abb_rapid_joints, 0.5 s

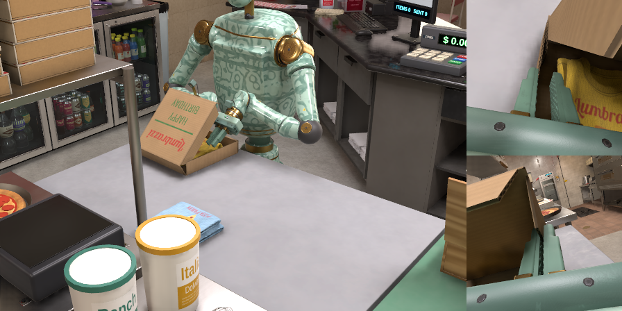R joints 25 33 -77 129 -44 -101 117, 409 -115 1017, 98 -6 18, -5 -100 -7, 2. L joints 35 39 -73 139 21 -116 115, 411 135 939, 84 1 -54, 2 -100 3, 16. Torso joints 342. Base. Camera 1730 1556 1810, -64 -64 -43, -70 71 -1
T_ROB_R: MoveAbsJ [24.6,32.8,-77.0,128.5,-43.5,-101.5,117.3], vmax, fine, tool0;
T_ROB_R: g_MoveTo 2.1;
T_ROB_L: MoveAbsJ [35.0,38.7,-72.7,138.8,20.8,-116.1,115.3], vmax, fine, tool0;
T_ROB_L: g_MoveTo 16.0;
Set_torso [342.1];
Set_base [0.0,0.0,0.0];

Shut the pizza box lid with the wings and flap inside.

T_ROB_R: MoveAbsJ [24.7,32.7,-77.1,128.4,-44.0,-101.6,117.5], vmax, fine, tool0;
T_ROB_R: g_MoveTo 0.0;
T_ROB_L: MoveAbsJ [49.2,60.0,-77.6,138.9,26.6,-79.3,94.6], vmax, fine, tool0;
T_ROB_L: g_MoveTo 26.0;
